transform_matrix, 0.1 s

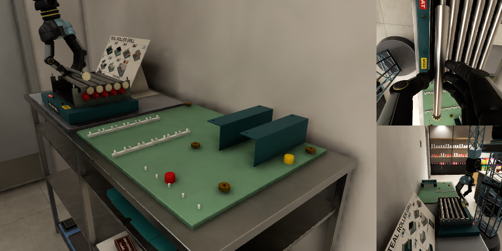R 487 71 200, 16 -10 -98, 92 -34 19, 20, tips 0 -23 176, 30 20 178, 0 21 178, -30 21 178. Base. Camera -227 -853 384, 81 47 -36, 50 -86 0
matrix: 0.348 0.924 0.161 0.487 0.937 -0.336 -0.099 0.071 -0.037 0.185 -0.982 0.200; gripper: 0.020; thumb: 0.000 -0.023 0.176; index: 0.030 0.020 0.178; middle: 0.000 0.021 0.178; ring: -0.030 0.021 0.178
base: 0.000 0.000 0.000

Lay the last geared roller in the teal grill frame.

matrix: 0.355 0.891 0.283 0.504 0.934 -0.321 -0.158 0.113 -0.050 0.321 -0.946 0.200; gripper: 0.005; thumb: 0.000 -0.014 0.173; index: 0.030 0.014 0.176; middle: 0.000 0.015 0.176; ring: -0.030 0.015 0.176
